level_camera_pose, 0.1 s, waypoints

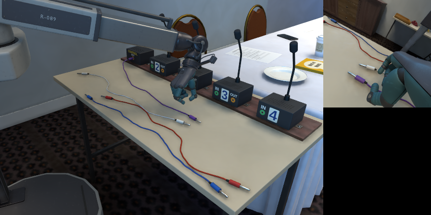R 93 496 919, 16 97 -19, -76 0 -65, 11, tips 17 27 104, 18 68 105, 6 36 87, -8 31 78, -18 32 70. Base. Camera 549, 0 49 87, 100 1 0
R523624480516597481424500435011t500500500i500500500m500500500r500500500l500500500 B500500500

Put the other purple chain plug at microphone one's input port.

R524625479516597481424500435010t499500501i500501500r500499499l500500501 B500501500
